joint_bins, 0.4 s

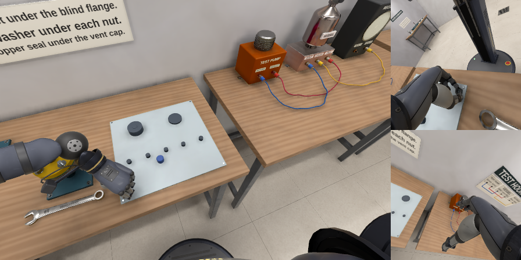R joints 132 59 -86 101 -86 98 -138, 479 -292 509, 0 0 -100, 100 0 0, 96, tips 15 -12 123, 21 106 124, 4 106 125, -13 107 122, -28 104 102. L joints 73 56 -103 109 111 -59 -87, 353 181 16, 0 0 -100, 59 81 0, 5, tips 15 -33 124, 16 -62 125, 7 -44 69, -10 -40 61, -21 -41 55. Torso joints 745. Camera 124 -13 603, 60 -10 -79, -17 -99 0

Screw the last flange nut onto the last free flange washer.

128 128 128 128 128 128 128 255 128 128 128 128 128 128 128 128 128 128 128 128 128 128 128 129 128 128 129 128 127 129 0 128 128 128 128 128 128 128 128 126 128 127 125 128 128 126 128
